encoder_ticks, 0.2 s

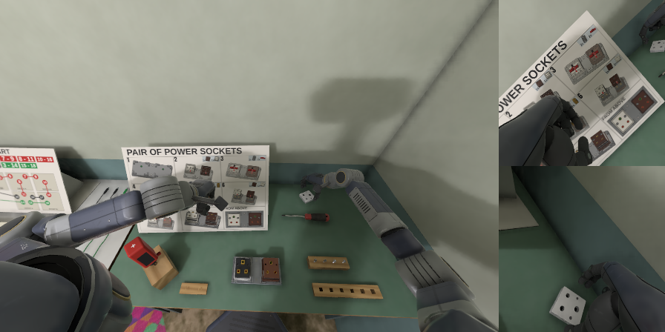R joints 35 54 -68 57 62 -51 -23, 635 -187 48, -1 0 -100, 83 56 0, 68, tips 15 5 125, 24 88 125, 7 88 125, -10 40 66, -22 39 59. L joints 68 70 -88 136 44 -89 63, 383 191 222, 0 0 -100, -100 0 0, 4, tips 17 -33 107, 18 -61 108, 6 -43 74, -10 -40 66, -21 -39 60. Torso joints 628. Base. Camera 115 14 693, 70 12 -70, 17 -99 0
2446,2658,1279,2695,2757,1462,1782,68,15,5,125,24,88,125,7,88,125,-10,40,66,-22,39,59,2817,2850,1043,3599,2543,1040,2760,4,17,-33,107,18,-61,108,6,-43,74,-10,-40,66,-21,-39,60,628,0,0,2048

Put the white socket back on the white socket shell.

2447,2654,1278,2695,2754,1468,1781,68,15,5,125,24,88,125,6,89,125,-10,40,66,-21,39,59,2817,2850,1043,3598,2543,1040,2760,4,17,-33,107,18,-61,108,6,-44,74,-10,-40,66,-21,-39,59,628,0,0,2048
